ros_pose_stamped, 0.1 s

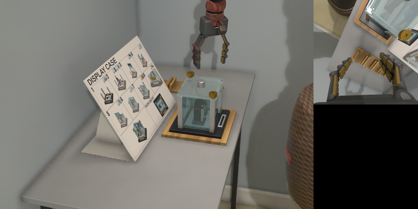R 410 -435 165, 5 -12 -99, 94 34 0, 94. Base. Camera 527 1096 794, 5 -88 -47, -100 -4 -3
pose: {position: {x: 0.4104, y: -0.4347, z: 0.1653}, orientation: {x: 0.573, y: 0.817, z: -0.035, w: 0.055}}
gripper: {position: 0.0943}
base: {forward: 0.0000, left: 0.0000, turn_left: 0.000}

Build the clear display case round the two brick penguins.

pose: {position: {x: 0.3987, y: -0.4522, z: 0.1565}, orientation: {x: 0.467, y: 0.881, z: -0.035, w: 0.069}}
base: {forward: 0.0001, left: -0.0003, turn_left: 0.000}
